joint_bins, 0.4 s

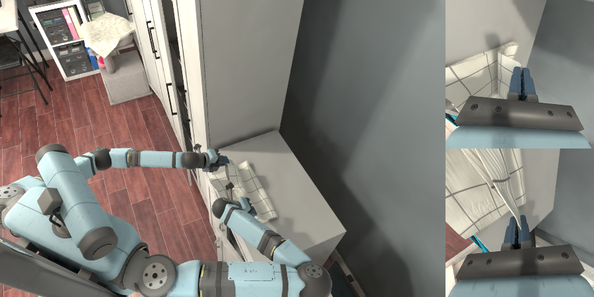R joints 102 71 -123 137 34 -91 27, 455 -422 977, 51 -49 -70, 50 -49 71, 3. L joints 62 -1 -76 81 22 -49 134, 642 -227 974, 62 -60 -50, 36 -34 87, 3. Torso joints 289. Camera -127 -565 2162, 55 25 -79, 40 -92 -1

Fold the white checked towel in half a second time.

116 121 125 131 116 124 143 0 118 136 127 138 115 133 132 1 129
